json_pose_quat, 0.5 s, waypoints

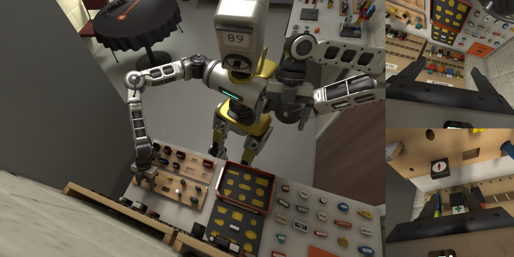R 596 -130 112, 48 16 -86, -32 95 0, 60. L 198 227 467, 49 21 -85, -40 92 0, 110. Base. Camera 565 285 969, -33 -43 -84, -64 76 -13
{"right": {"position": [0.596, -0.130, 0.112], "rotation": [0.258, -0.158, 0.952, 0.041], "gripper": 0.060}, "left": {"position": [0.198, 0.227, 0.467], "rotation": [0.272, -0.196, 0.940, 0.057], "gripper": 0.110}, "base": [0.000, 0.000, 0.000]}

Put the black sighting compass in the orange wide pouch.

{"right": {"position": [0.563, -0.151, 0.070], "rotation": [0.255, -0.158, 0.953, 0.041]}, "left": {"position": [0.198, 0.227, 0.466]}}
